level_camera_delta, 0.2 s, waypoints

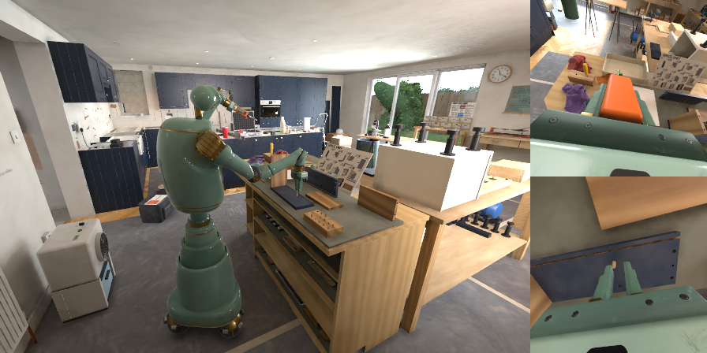R 198 503 1235, 1 100 0, 42 0 -91, 19. L -182 74 1795, 79 49 37, 42 2 -91, 42. Base. Camera 1431, 0 32 95, 100 1 0

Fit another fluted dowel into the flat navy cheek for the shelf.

R514478456500500500500 L500499500500500500490 B500500500
